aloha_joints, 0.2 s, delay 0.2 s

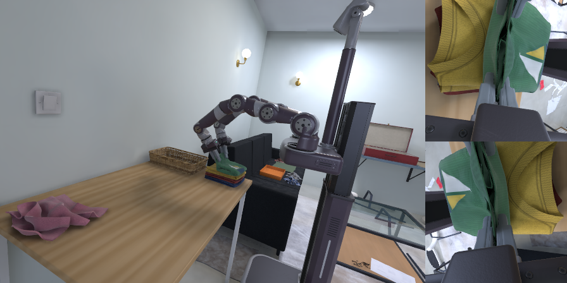R joints -5 76 -10 72 -154 -70 89, 500 -53 122, -45 36 -81, 86 -5 -50, 8. L joints -8 80 -11 64 -158 -76 89, 507 55 123, -50 -31 -81, -86 5 51, 9. Torso joints 776. Base. Camera 103 1163 463, 37 -91 -19, -90 -40 14
[-0.138, 1.394, -0.198, 1.116, -2.759, -1.334, 1.552, 0.09, -0.088, 1.322, -0.166, 1.252, -2.695, -1.224, 1.545, 0.09, 0.776, 0.000, 0.000, 0.000]

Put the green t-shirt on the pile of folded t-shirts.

[-0.132, 1.575, -0.241, 0.816, -2.765, -1.505, 1.609, 0.07, -0.084, 1.456, -0.189, 1.044, -2.705, -1.351, 1.587, 0.06, 0.776, 0.000, 0.000, 0.000]
